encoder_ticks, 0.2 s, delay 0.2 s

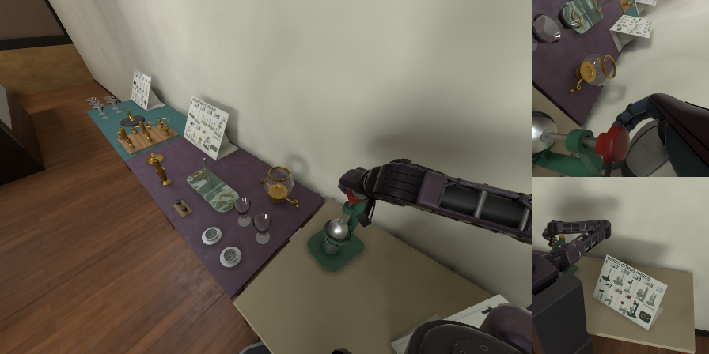R joints 70 90 -73 138 46 -72 28, 404 -346 329, 13 -49 -86, 95 30 -3, 38, tips 9 11 104, 21 60 105, 5 64 105, -8 36 47, -18 35 43. Torso joints 790. Base. Head -14 43. Camera 131 -24 717, 71 -18 -68, -25 -97 0
2847,3077,1223,3622,2567,1233,2361,38,9,11,104,21,60,105,5,64,105,-8,36,47,-18,35,43,790,0,0,2048,1885,2537

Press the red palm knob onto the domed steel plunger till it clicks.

2855,3060,1233,3610,2609,1204,2339,23,13,39,98,18,49,103,5,50,101,-8,36,47,-18,35,43,790,0,0,2048,1885,2537
